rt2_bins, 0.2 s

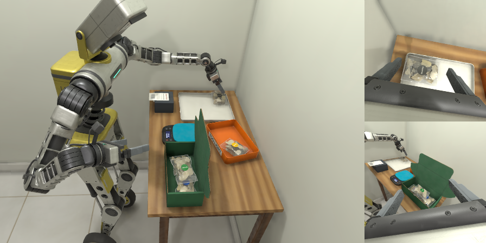R 276 -295 342, 59 75 -29, 79 -46 41, 110. L 543 549 111, 56 12 -82, 21 -98 0, 110. Base. Camera 506 -899 971, -10 77 -63, 98 18 7

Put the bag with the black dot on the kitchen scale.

0 128 128 128 128 128 128 0 127 128 122 128 128 128 0 128 128 128
